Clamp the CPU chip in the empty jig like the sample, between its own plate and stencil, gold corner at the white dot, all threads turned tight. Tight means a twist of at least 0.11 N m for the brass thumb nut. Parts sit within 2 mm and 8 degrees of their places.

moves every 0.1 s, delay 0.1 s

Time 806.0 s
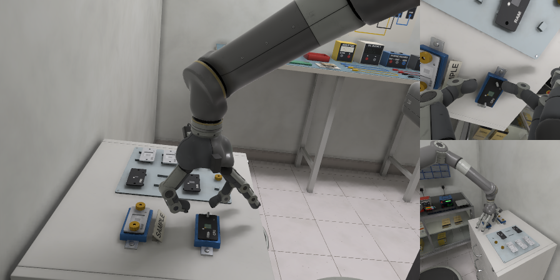C524 R506609407503600501589497546045t500465658i530620661m500533661r470620661e572481365

R475500540500450501500i500503497r500502498
R475499541499450501500
R475500542499450500500r500502498
R474500541499450500500r500503497
R475500541499451501500
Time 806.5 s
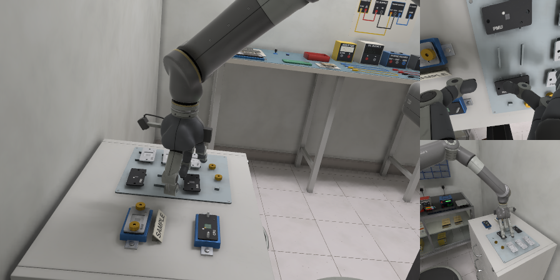C524 R491609433501600502502498600047t500464658i530624657m500534661r470622659e556478395

R475499542499451501500t500501500
R475500541500451500500e487509546
R475501541500450500500r500504496e489514545
R475501540499450500500e491517547
R476500541499451500500e492521547
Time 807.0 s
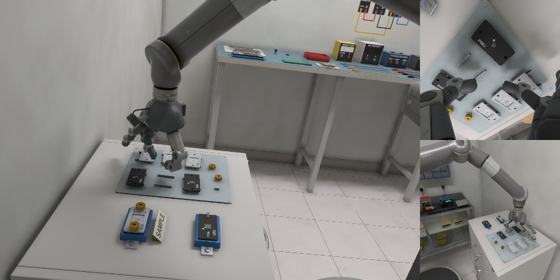C524 R478609454500600501424499565046t500464658i530624657m500534661r470622659e550482417

R477501540500454500500
R483507529500466500500
R490513516500480501500
R495510506500491501500
hold
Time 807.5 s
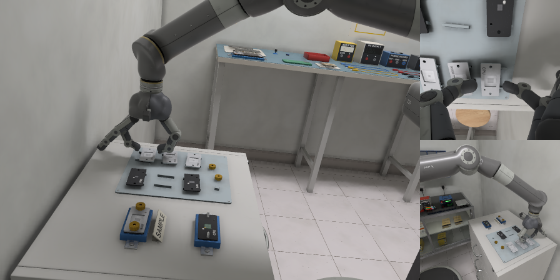C524 R468613472500600500400500497046t500464658i530624657m500534661r470622659e548496438

R500500500
hold
Rt500502500m500498500r500503498
R500502500t500503500m500496500
R500505500m500495500
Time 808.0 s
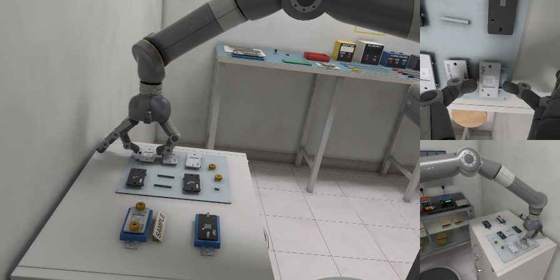C524 R468613472500600500400500496046t500465658i530624657m500534661r470623659e548496438

R500505500t500506500m500494500
Rt500506500m500494500
R501500500m500495500
Rt500504500m500495500
Rt500499499m500498499
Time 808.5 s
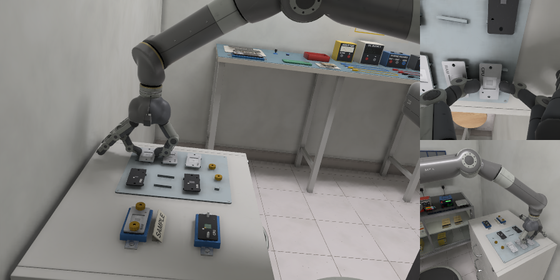C524 R468615472500600500400500496033t500471658i530624657m500527661r470625657e548497438

Ri500498502m500498499r500496503
R501496499i500497503r500494505
R502489496t500501499i500496503m500497499r500494505
R511486481i500495504
R522487463500501501500i500495504r500496503
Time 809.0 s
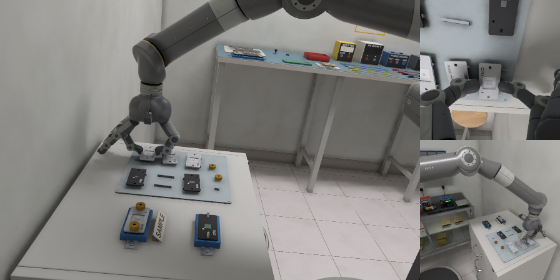C524 R469612470500600500400500497032t500470658i530621660m500525660r470619661e548490435

R529491451
R532494447i500497503
R533496446500500500500r500499501
R533496446500501501500
R534497446e516475464
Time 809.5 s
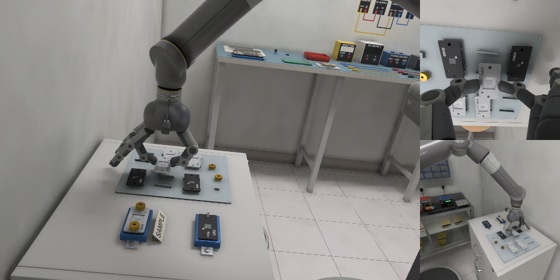C524 R483608445498600500400498497032t500470658i530617664m500525660r470616664e554472420

R533497446e517479464
R532497446500500500500e519480467
R533496446e520482468
R533497447500501500500e521484468
R531499448500501501500e520488469
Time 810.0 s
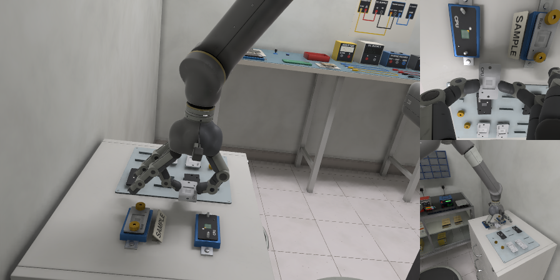C524 R501606414496600500400496498032t500470658i530616664m500525660r470616664e563459401

R524505461e513496477
R514511477e504504486
R506509490499500499500e499505494
hold
R500500500
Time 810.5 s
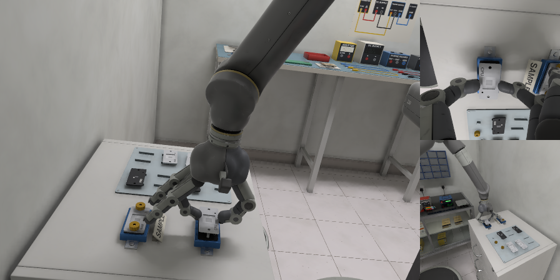C524 R512609395495600500400495500032t500470658i530616664m500525660r470616664e569457389

hold
hold
hold
R500500501
R500501501
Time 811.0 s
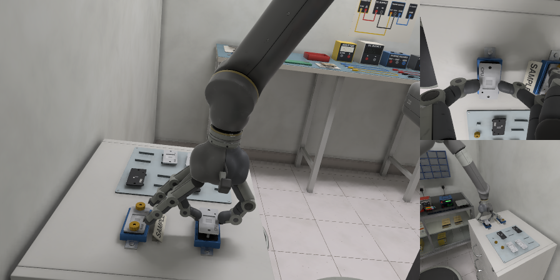C524 R512609396495600500400495499032t500470658i530616664m500525660r470616664e569457390

R500502501
R500502500
R500503500
R500504500
R500505500
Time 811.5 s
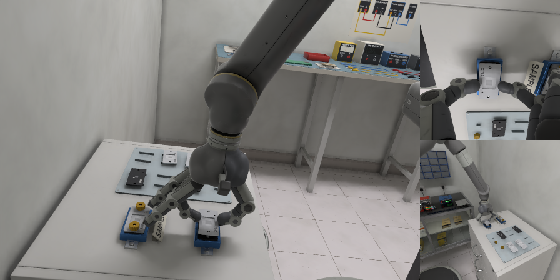C524 R511611396495600500400495499032t500470658i530616664m500525660r470616664e568458390

R500505500
R500503500
R500502500
hold
hold
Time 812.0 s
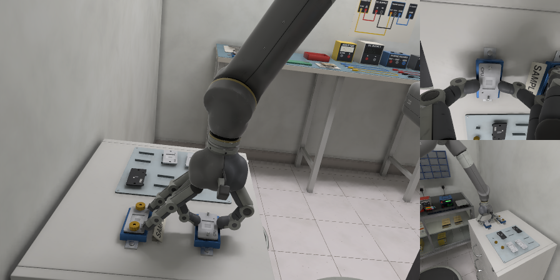C524 R511613396495600500400495499032t500470658i530616664m500525660r470616664e567460390

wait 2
R500499500t500501500m500499500
R500498500t500501500m500499500
R500494501500501500500t500498500m500502500
R501490506500504500500t500497500m500503500
R501489523500516500500t500496500
R500492541500530499500t500499500i500504497m500504500r500504497
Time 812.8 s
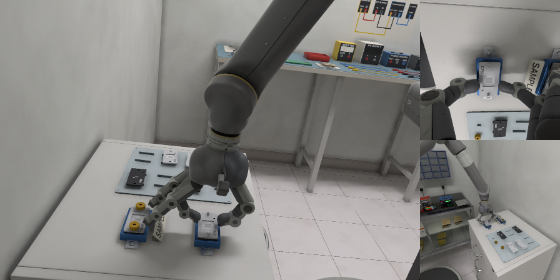C524 R512610397495600500400495502034t500469658i530616664m500526660r470616664e568458390

R500496554500538499500i500506495r500506495
R502499559499542499500i500507494m500502500r500507494
R502500561499544499500t500501500
R501501562499544499500i500504497r500504497
R500501561499543499500
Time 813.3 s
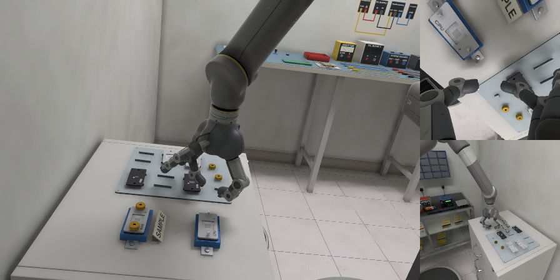C524 R513608426498600502427497569039t500468658i530622659m500530660r470622659e565458398

R501500560499543499500e486516514
R501501560499543499500
R501503556500540500500
R501508541500528500500
R501512522500515500500
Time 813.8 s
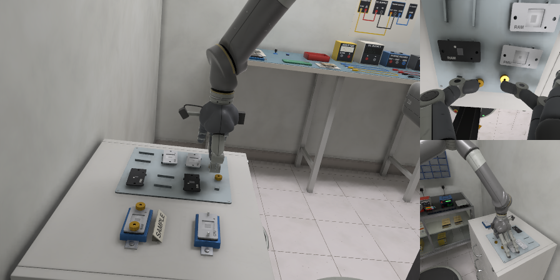C524 R515609462500600500508500600038t500468658i530625657m500530660r470625657e556469410

R501509508500507500500
R500503502
hold
hold
R500504499t500504500m500495499
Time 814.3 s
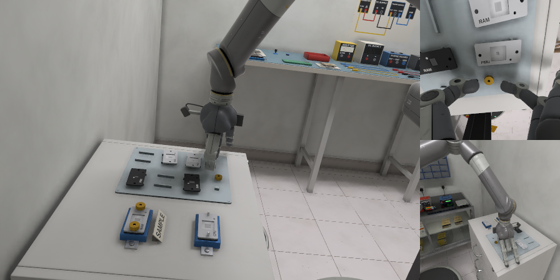C524 R515612465501600499517500598038t500468658i530625657m500530660r470625657e555471411

R500508499t500505500
R500509500m500495500
R500508500t500504500m500495500
R500506500m500495500
R500503500t500503500m500495500
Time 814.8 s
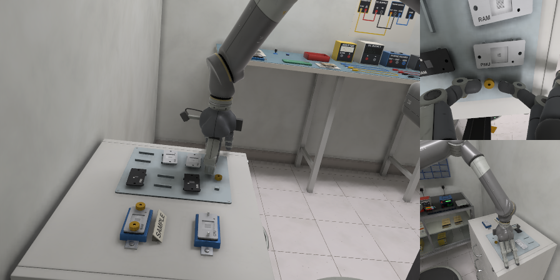C524 R515616465501600500517500599029t500473658i530625657m500525660r470625657e554473412

R500501500t500503500m500495500
Rt500503500m500495500
Rt500504500m500495500
Rt500504500m500495500
Rt500499500m500499500
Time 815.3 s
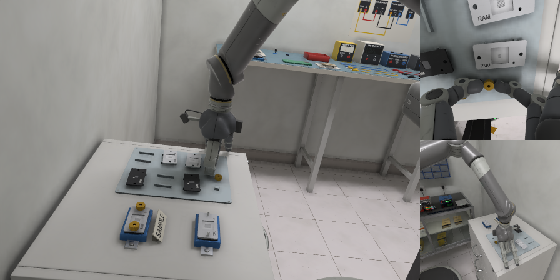C524 R515617465500600500517500599018t500476658i530625657m500517660r470625657e553474412

R500500500t500500499i500498502m500498499r500498502
R500497500i500496504r500496504
R500491497t500503499i500494505m500496499r500494505
R500486483500498501500m500497499
R500485466500497500500i500496503r500496503
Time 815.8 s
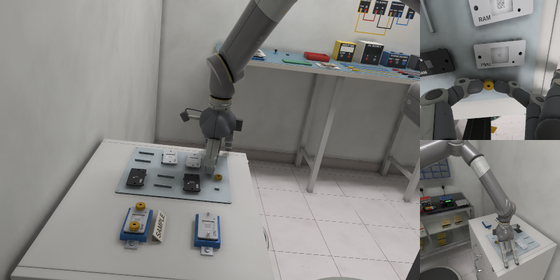C524 R515614464500600500517500599017t500476658i530620661m500516660r470620661e555470410

R499488454501496500500i500495504m500497498r500495504
R498492447501496500500i500495504r500495504
R498494445500496500500i500495503r500495503
R499494445500495499500e516496465
R499494445500495499500e518497465
